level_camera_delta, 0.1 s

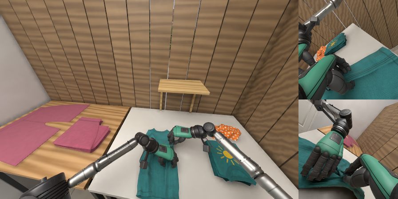R 125 514 379, -36 93 11, -88 -38 28, 0, tips 15 37 125, 21 50 126, 6 50 126, -13 47 122, -28 49 109. L 95 565 279, 17 99 -2, -98 17 9, 30, tips 15 -25 125, 21 -69 125, 4 -69 125, -13 -70 122, -28 -72 109. Base. Camera 1392, 0 50 86, 100 1 0

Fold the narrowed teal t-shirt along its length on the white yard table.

R500500500t506542477i497476488m499488493r500500500l500500500 L500501500500501500501t500500500i500500500m500500500r500500500l500500500
